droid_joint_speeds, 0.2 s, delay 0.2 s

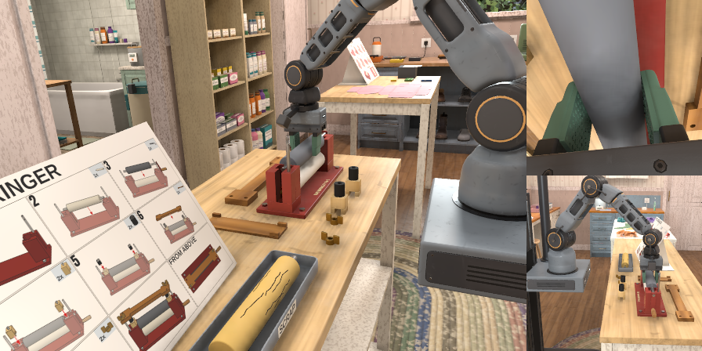R joints 22 31 102 0 47 -111, 488 -170 104, -1 0 -100, 100 -1 -1, 44. Torso joints 480. Base. Camera 145 838 420, 40 -85 -34, -91 -40 -6

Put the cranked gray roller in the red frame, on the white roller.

[0.00, 0.02, 0.00, 0.00, -0.02, 0.00, 0.64, -0.001, 0.000, 0.000, 0.00]
